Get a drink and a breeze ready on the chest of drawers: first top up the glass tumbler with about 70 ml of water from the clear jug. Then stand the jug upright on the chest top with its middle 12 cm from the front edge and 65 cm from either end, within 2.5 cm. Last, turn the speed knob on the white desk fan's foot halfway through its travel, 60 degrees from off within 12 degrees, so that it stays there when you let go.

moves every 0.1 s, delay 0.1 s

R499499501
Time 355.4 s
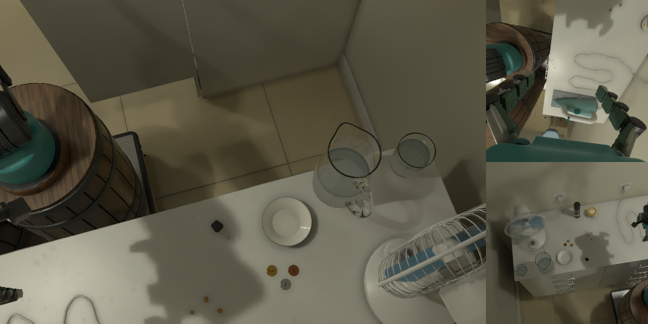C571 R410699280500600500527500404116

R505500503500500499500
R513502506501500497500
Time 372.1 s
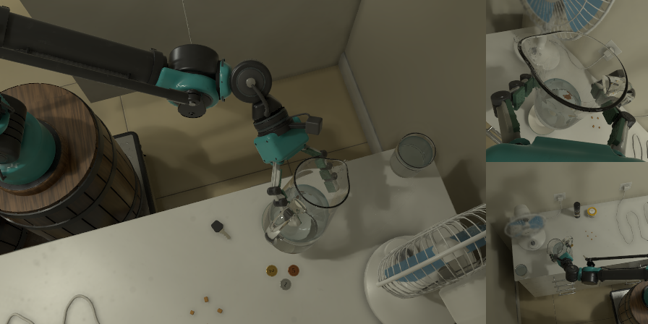C571 R531728307547548426430468436103

R450495488505502495500
R450496487505502495500
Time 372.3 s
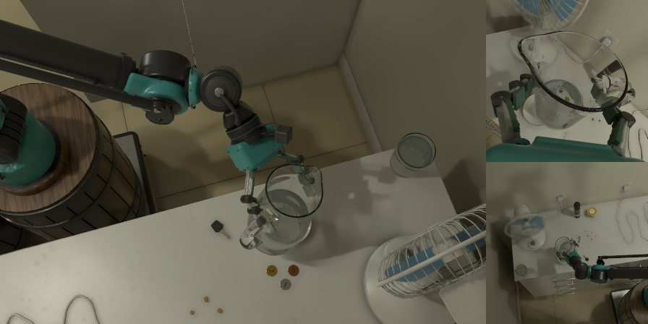C571 R520728304549550428428476435103

R450496487504502496500
R449496487503502497500
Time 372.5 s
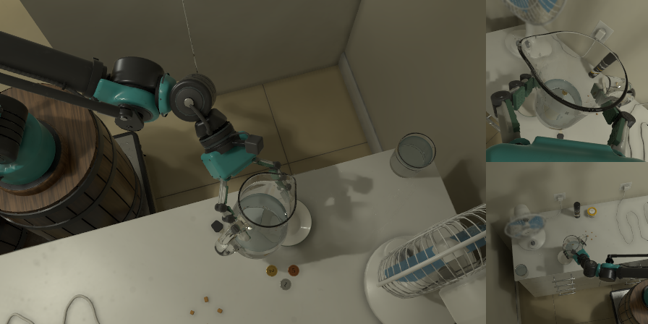C571 R510728301550550430426483435103

R450497486502502498500
R450497486502502498500
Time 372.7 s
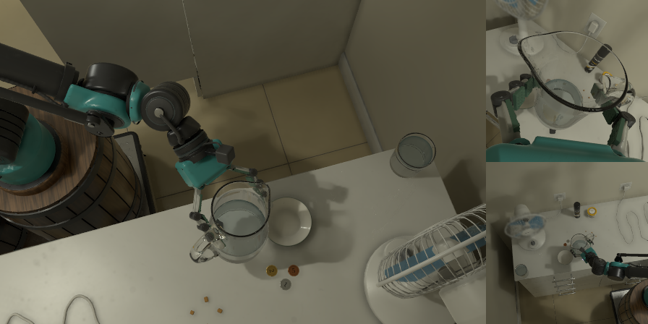C571 R499728297551551431425487435103

R450497486501502498500
R451498486501502498500
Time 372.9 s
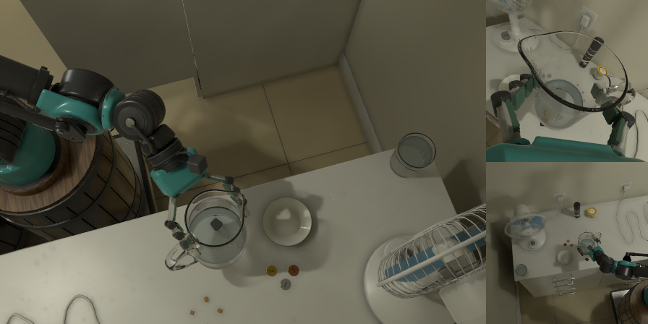C571 R488728294552551431424490435103

R455500487501502499500
R460503489501502499500
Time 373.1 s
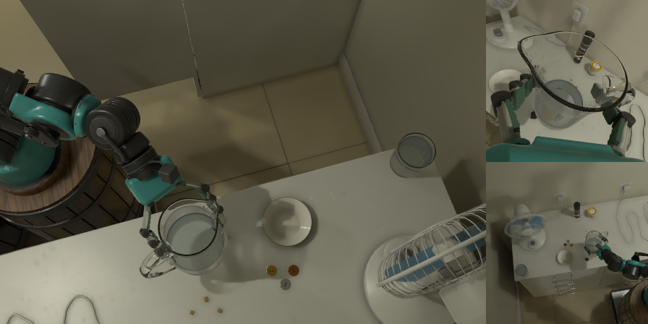C571 R477729290552551431423492436103

R470511493
R481518496
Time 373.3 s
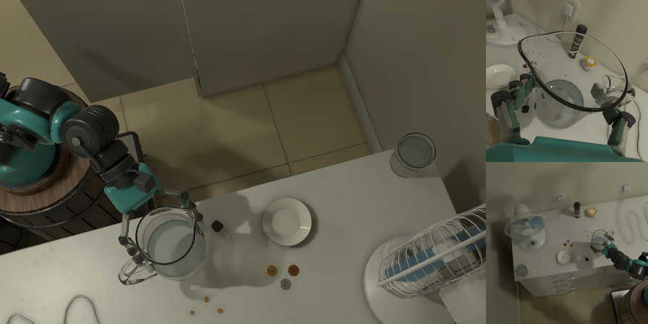C571 R469730287552551432423494437103

R489519498
R493516500
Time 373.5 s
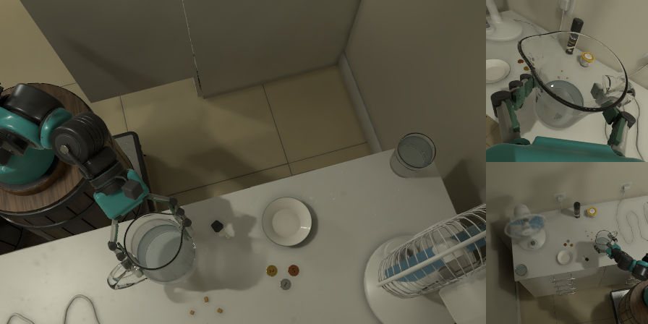C571 R464735286552550431422494437103

R497511501
R498507502
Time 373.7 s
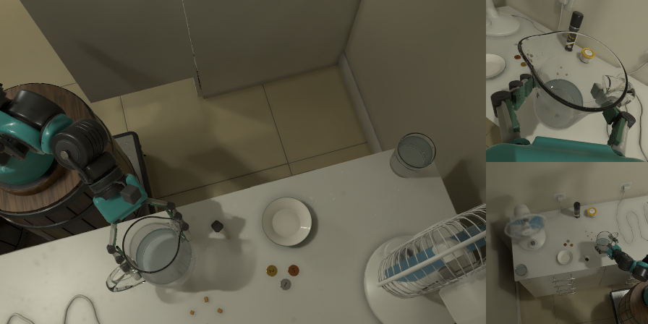C571 R463740286552551431422494437103

R499502502
hold
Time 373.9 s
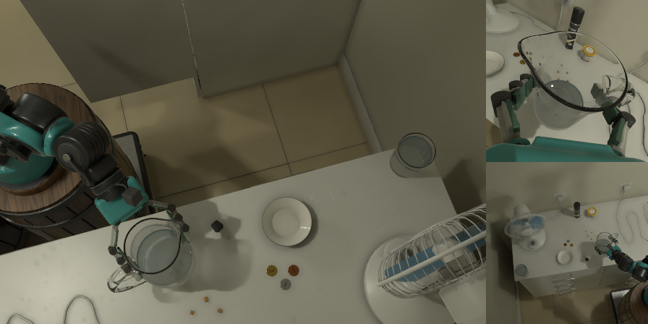C571 R463743286552551431422494437103

hold
R499500501502499498513
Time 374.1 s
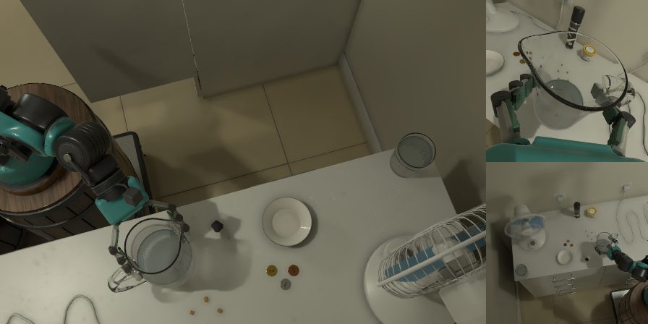C571 R463743286551551431422494437103

hold
hold
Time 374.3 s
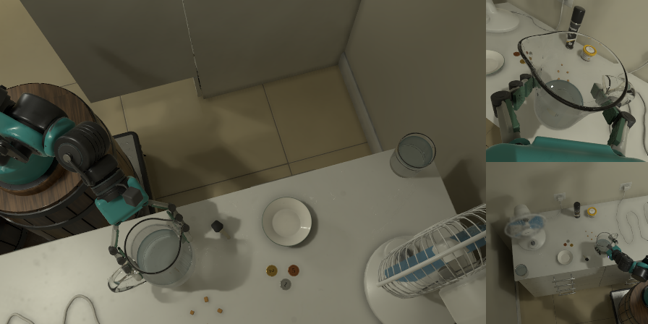C571 R463743286552551432423494437103

hold
hold
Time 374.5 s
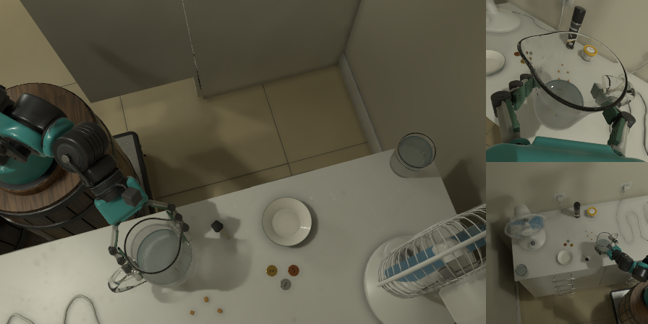C571 R463743286552551432423494437103

hold
hold
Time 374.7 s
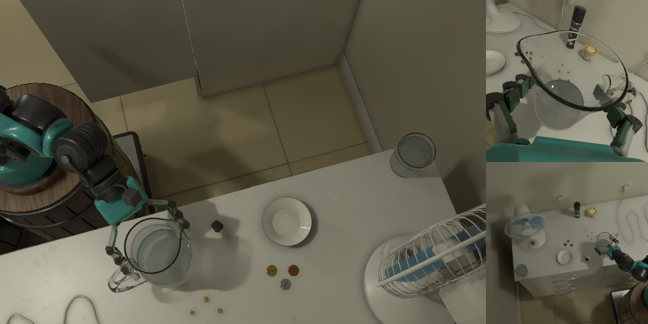C571 R463743286553551432423495437116

R499499500
R496497503
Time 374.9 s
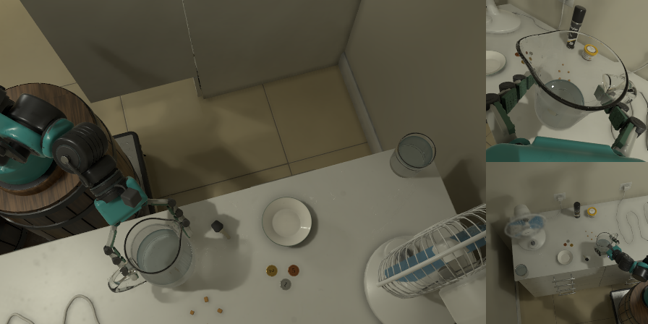C571 R463743286553551432423496437116

R491492510
R485485519
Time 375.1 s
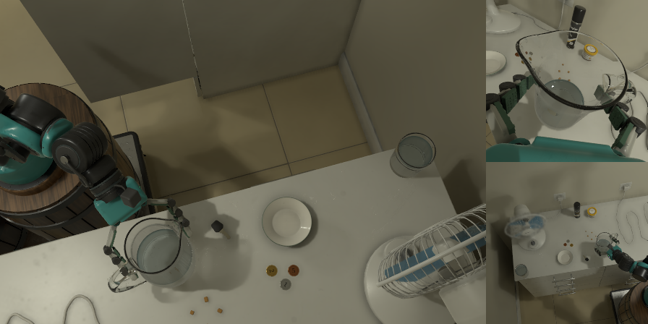C571 R462743286553551432423496437116

R480479527
R478476533
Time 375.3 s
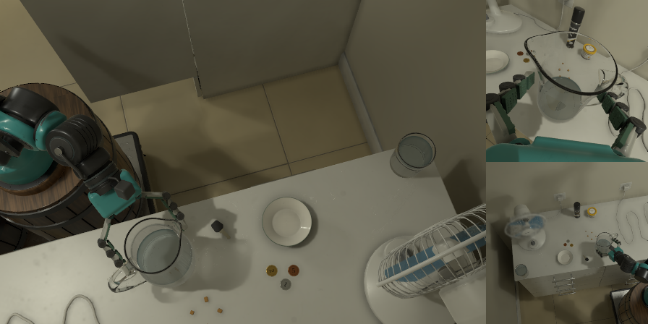C571 R459740290553551432423496437116

R481475538500499500500
R495478541500497500500
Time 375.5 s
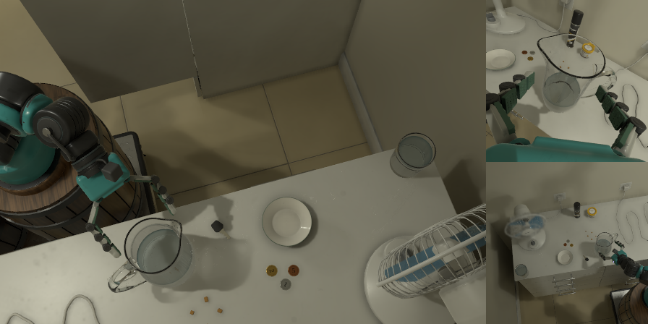C571 R455735297553552432423496437116

R515485541501495501500
R533492534501493501495
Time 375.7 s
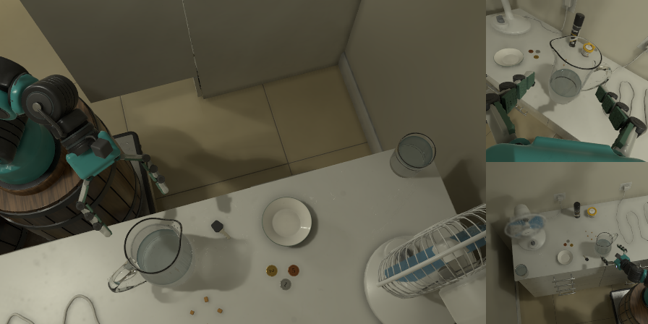C571 R453730306554552433424496435116

R545498524502492501500
R550502510502492502486
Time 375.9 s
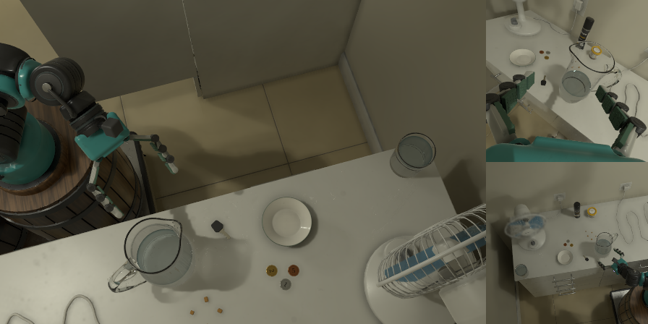C571 R459728314556553436427496432116

R551505497502492502500
R550507489502491501487
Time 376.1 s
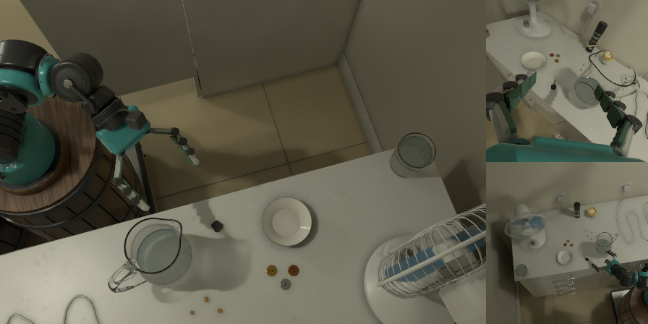C571 R470729317559554440431495428107

R550507487502491501500
R550507486502492502488
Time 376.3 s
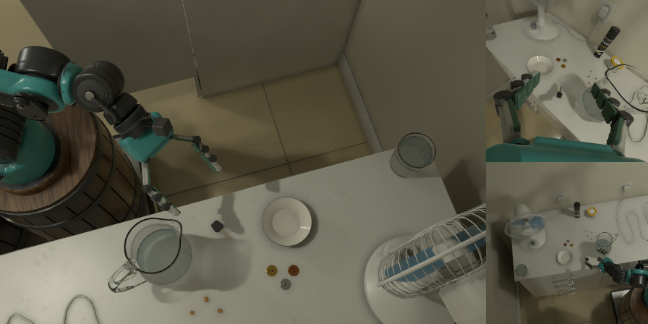C571 R481730314562556445436496424097

R550507486502493502500
R550507487502492501488
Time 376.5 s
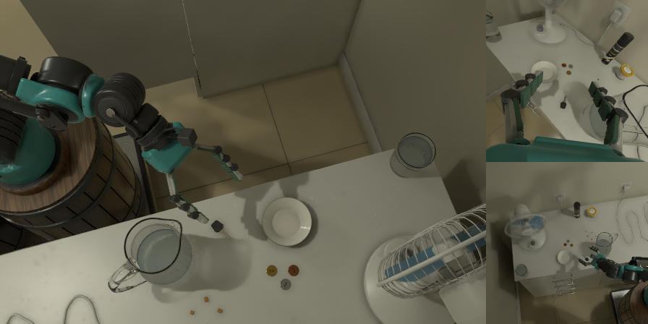C571 R492732311564558449440496420089

R550507487502492501500
R549507486502492501488
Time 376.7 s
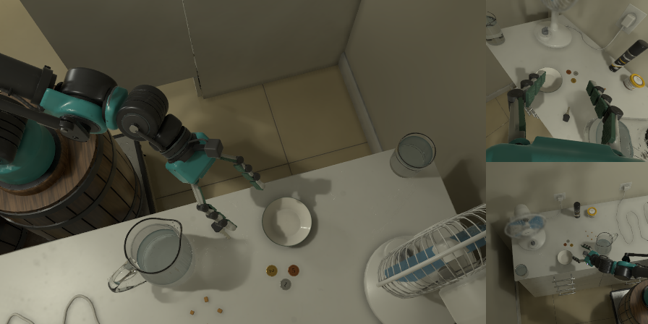C571 R504734309566559454445496416080

R549507487502492501500
R549507487502493501488
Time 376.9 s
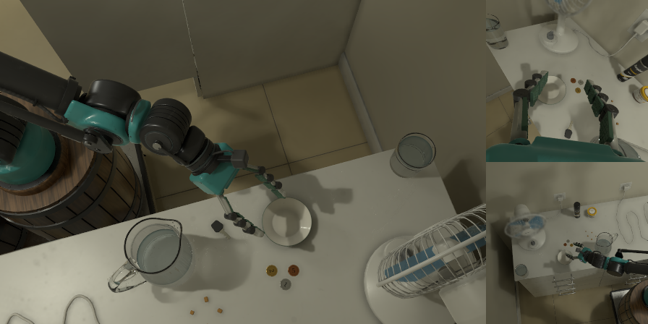C571 R515736305568561459450497413072

R549507487501493502500
R549508487501493501489
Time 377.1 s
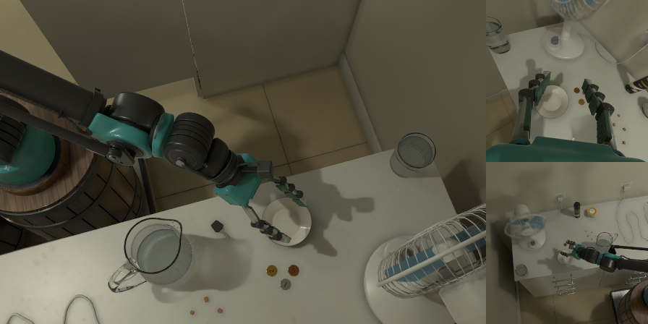C571 R529739302570562465456498410060

R549509489502493501500
R546510490502494501496
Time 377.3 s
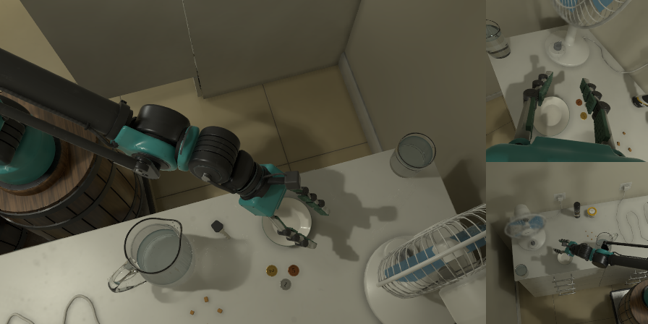C571 R537740299570563468460498408054

R543511492501495501500
R540511494501495500500
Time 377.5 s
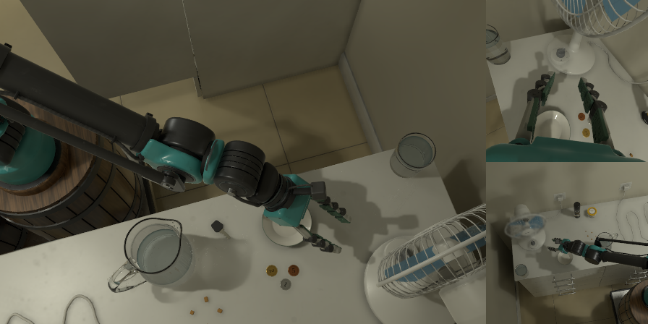C571 R548743297571565472464499407050

R538511495501496500500
R532510496500497500500
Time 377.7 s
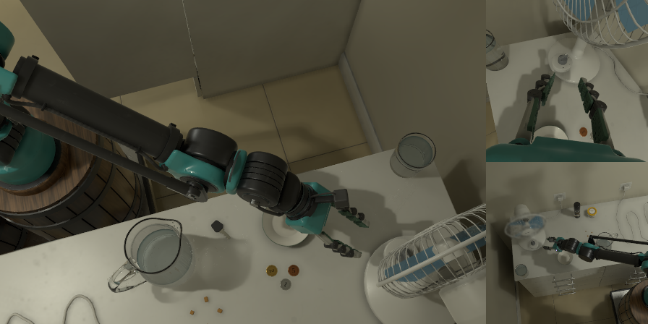C571 R557746295572565475468500405050

R523508498500498500500
R513504500
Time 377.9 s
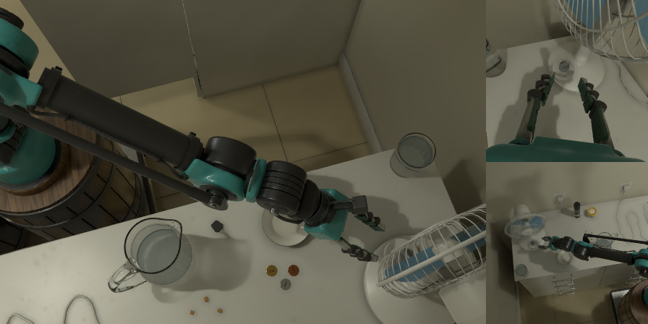C571 R565749294572566477470500405050

hold
R500498501
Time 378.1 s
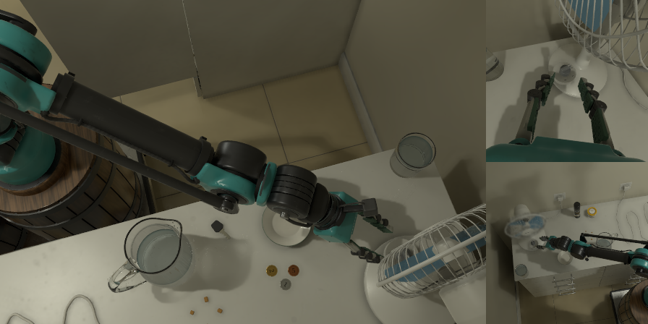C571 R568750294572566478471500404050

hold
hold
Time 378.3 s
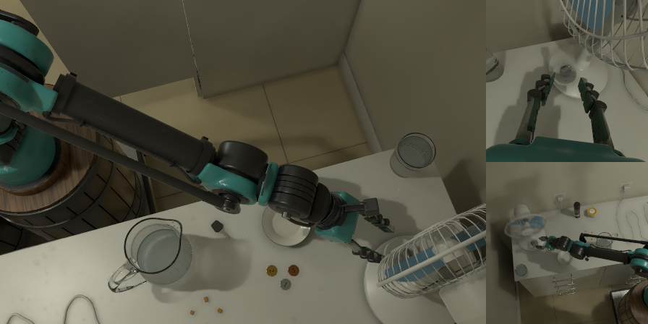C571 R569750294572566478471500404050

R504503499
R511509497
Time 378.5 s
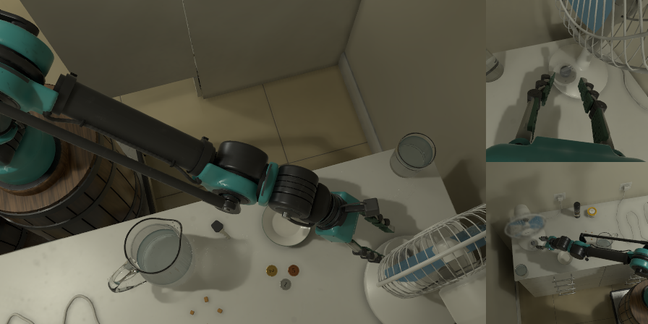C571 R569750294572566478471500404050

R516513496
R518514496
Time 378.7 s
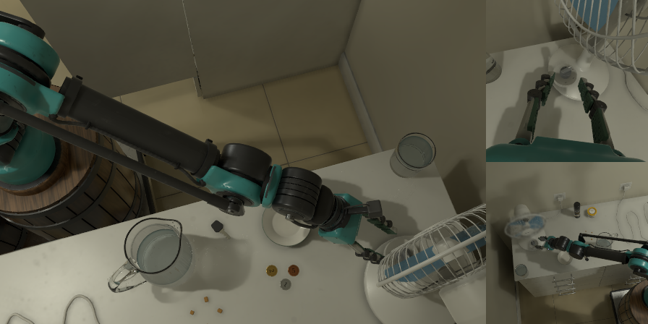C571 R571753293572566478471500404050

R516513496
R513511496
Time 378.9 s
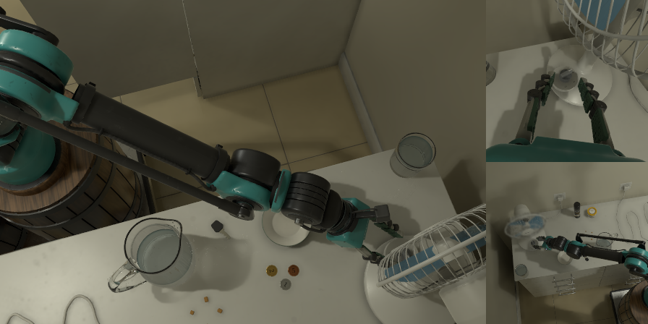C571 R575756292572566478471500404050

R511509497
R509507498
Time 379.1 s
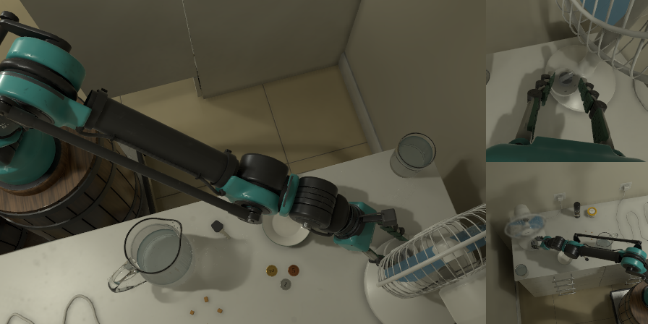C571 R579759291572566478471500404050

R505503499
hold
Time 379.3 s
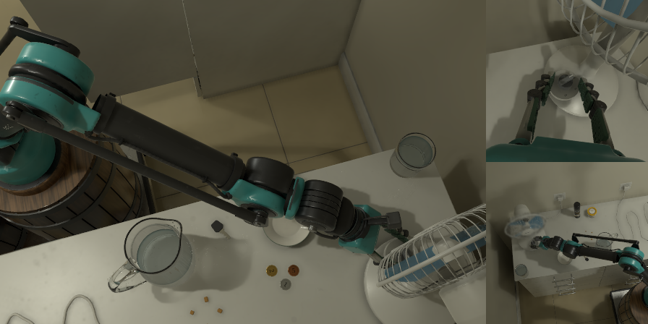C571 R581761290572566478471500404050

hold
R498498501500499500468
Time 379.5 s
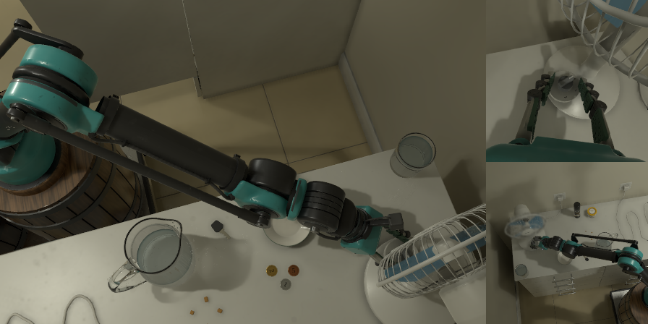C571 R582762290572566478471500404050

hold
hold
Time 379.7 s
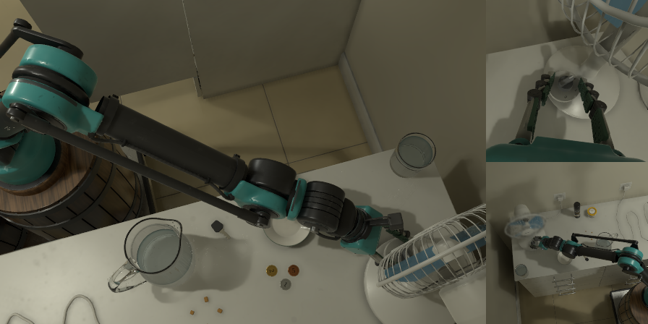C571 R582762290572566478471500404050

hold
hold
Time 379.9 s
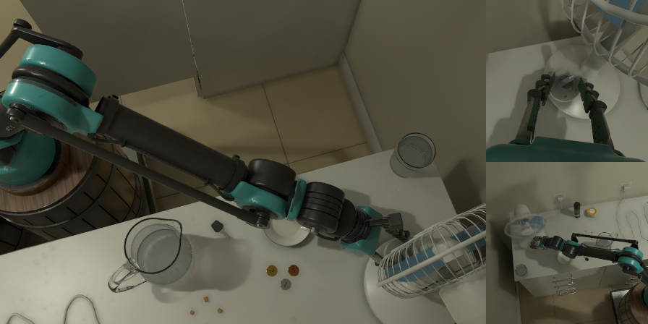C571 R582762290572566479471500404048

hold
hold
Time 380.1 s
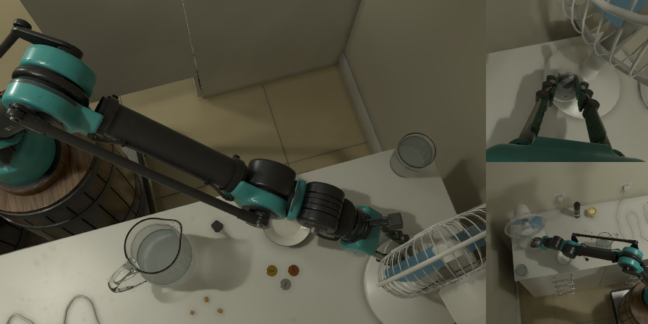C571 R582762291572566479472500404031

hold
R499498499500501500500
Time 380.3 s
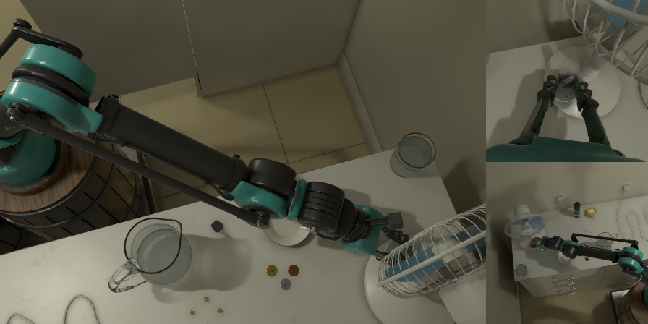C571 R582762291572566479472500404030

R499498499500504500500
R499498500500508500500
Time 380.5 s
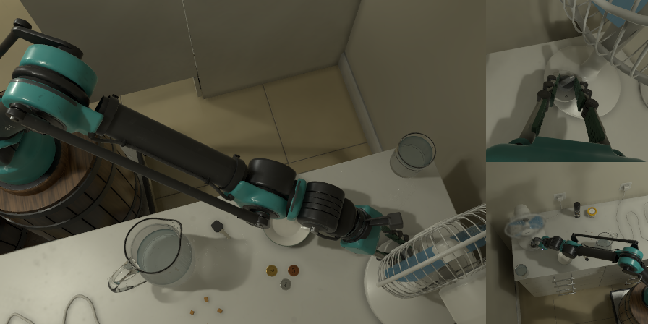C571 R582762291572566479471500404030

R499498500500512500500
R499498500500514500500
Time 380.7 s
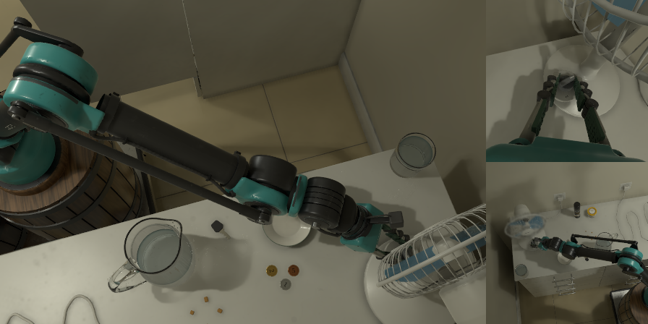C571 R582762291571566474466500406030

R499498500500514500500
R499498500500515500500
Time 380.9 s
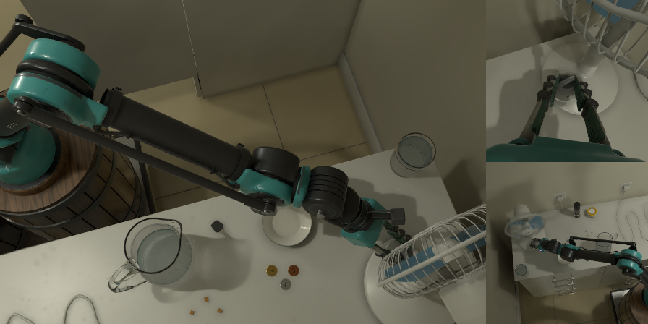C571 R582762291568566467456500410030

R500498500500515500500
R500498500500515500500
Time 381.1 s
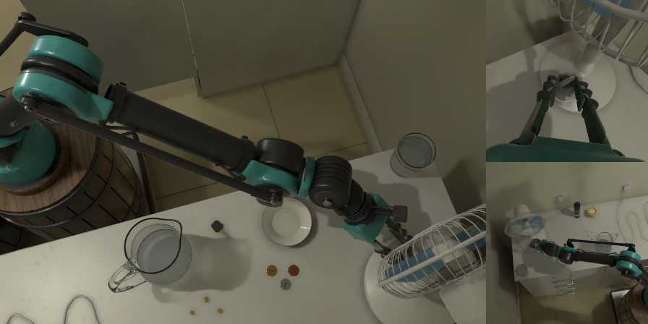C571 R582762291563566459446500416030

R500498500500515500500
R500498500499515500500
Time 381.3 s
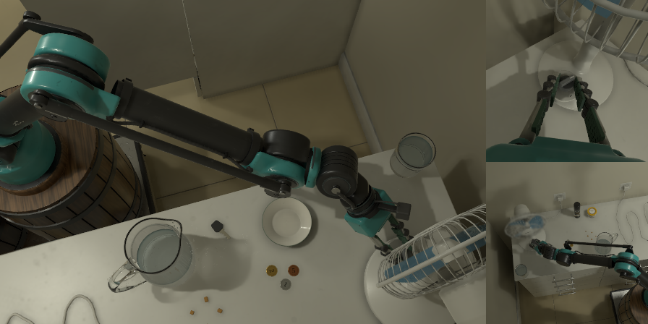C571 R582762291558566452436500423030

R500498500499514500500
R501498500499514500500
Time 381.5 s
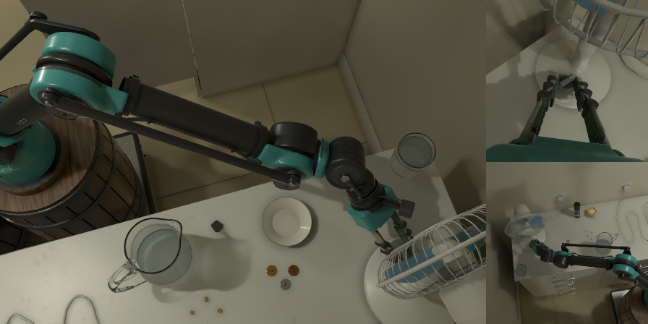C571 R582762291552566446428500431030

R501498500500515500500
R501498501500515500500
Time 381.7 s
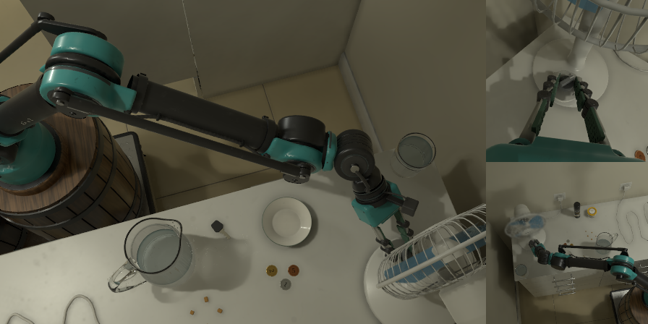C571 R582762291546566440421500439030

R501498501499514500500
R501498501499514500500
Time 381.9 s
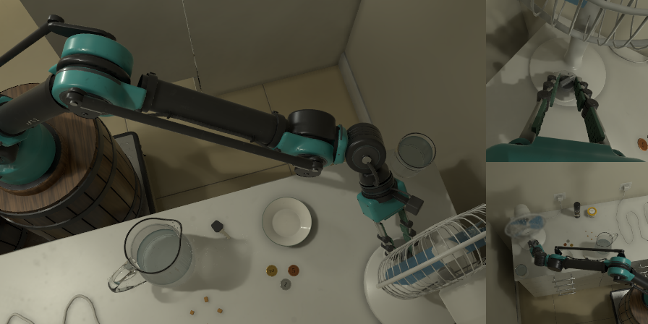C571 R582762291538566435414500449030

R501498500500515500500
R501498500500514500500
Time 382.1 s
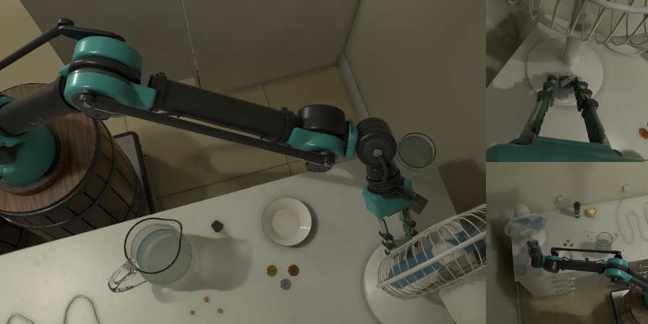C571 R582762291531566431409500459030

R501498500499511500500
R501498500499507500500
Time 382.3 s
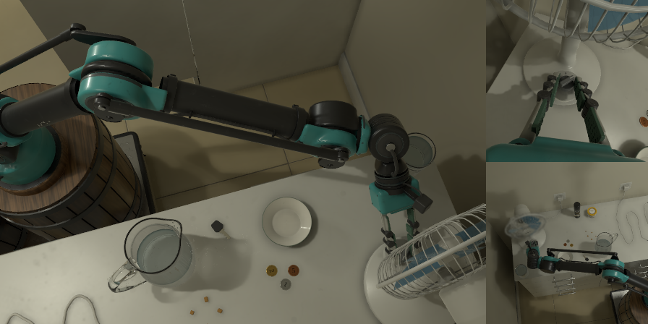C571 R583762292522566428405500470030

R500498500500503500500
R500498500500501500500
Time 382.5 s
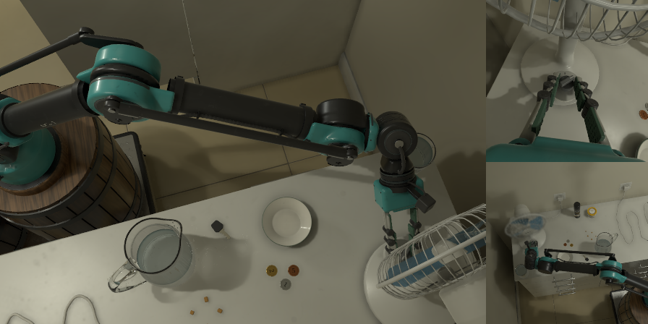C571 R583762292518566427403500476030

hold
hold
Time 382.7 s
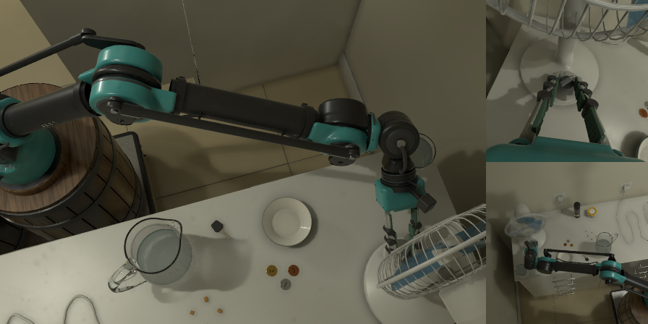C571 R583762292517566427403500478030

R500498500500499500525
hold
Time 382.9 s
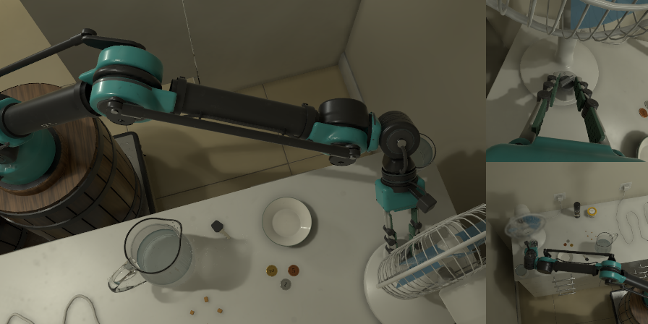C571 R583762292517566427403500478030

hold
hold
